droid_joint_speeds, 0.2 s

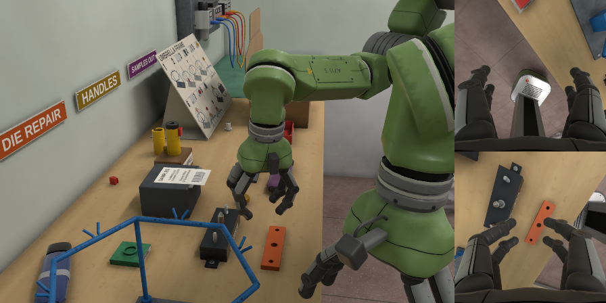R joints -22 -10 36 72 128 125 -26, 442 -91 97, 1 -14 -99, -100 -3 -1, 44, tips 19 -30 147, 18 30 146, -18 30 146, -18 -30 147. L joints 18 -19 47 86 131 138 -133, 437 297 178, 9 -3 -100, 44 -89 7, 126, tips 18 74 147, 18 -74 147, -18 -74 147, -18 74 147. Torso joints 800. Base. Camera 647 602 522, -18 -90 -40, -98 21 -3

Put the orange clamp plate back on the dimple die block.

[0.10, -0.14, -0.20, 0.40, 0.41, -0.04, 1.26, 0.65, 0.000, 0.000, 0.000, 0.000, 0.000, 0.000, 0.000, 0.000, 0.000, 0.000, 0.000, 0.000, 0.00, 0.00, 0.00, 0.00, 0.00, 0.00, 0.00, 0.00, 0.000, 0.000, 0.000, 0.000, 0.000, 0.000, 0.000, 0.000, 0.000, 0.000, 0.000, 0.000, 0.000, 0.000, 0.000, 0.00]
